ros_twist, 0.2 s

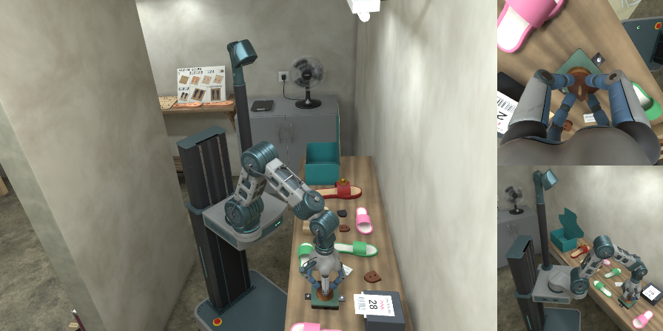R 549 -49 65, 0 0 -100, -65 76 0, 37, tips 0 -27 158, 26 0 158, 0 29 158, -25 0 158. Base. Camera 1125 -752 1073, -69 53 -50, 65 75 -11

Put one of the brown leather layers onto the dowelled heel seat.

twist: {linear: {x: 0.002, y: 0.001, z: -0.046}, angular: {x: 0.00, y: 0.00, z: 0.00}}
gripper: {position: 0.022}
thumb: {thumb_x: 0.000, thumb_y: 0.000, thumb_z: 0.000}
index: {index_x: 0.000, index_y: 0.000, index_z: 0.000}
middle: {middle_x: 0.000, middle_y: 0.000, middle_z: 0.000}
ring: {ring_x: 0.000, ring_y: 0.000, ring_z: 0.000}
cmd_vel: {linear: {x: 0.000, y: 0.000}, angular: {z: 0.00}}
